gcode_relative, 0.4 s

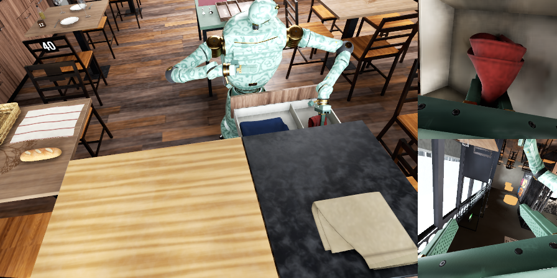R 491 -79 1070, 18 98 4, -87 18 -45, 110. L 540 340 650, 51 -9 -86, -86 0 -51, 17. Base. Camera 1580 -350 1780, -68 0 -74, 10 99 -9

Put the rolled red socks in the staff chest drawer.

T2 G91 G1 X-21.9 Y0.2 Z-9.7 A-0.9 B11.6 C-0.2 S12.6
